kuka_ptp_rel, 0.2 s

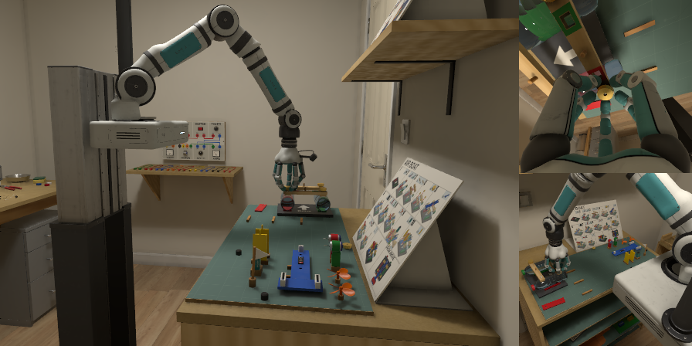R joints -27 46 100 0 34 -168, 539 248 980, -1 0 -100, -97 -26 1, 32, tips 0 -24 147, 23 -7 146, 14 19 147, -14 19 146, -23 -7 146. Torso joints 861. Base. Camera 600 -1149 1245, -12 98 -15, 99 12 1

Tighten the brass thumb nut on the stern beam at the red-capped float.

GRIP(23.0)
SET_thumb({thumb_x 0.0, thumb_y 5.0, thumb_z 0.0})
SET_index({index_x -3.9, index_y 1.1, index_z 0.1})
SET_middle({middle_x -3.1, middle_y -4.4, middle_z -0.1})
SET_ring({ring_x 2.5, ring_y -2.9, ring_z 0.0})
SET_little({little_x 4.1, little_y 1.0, little_z 0.0})
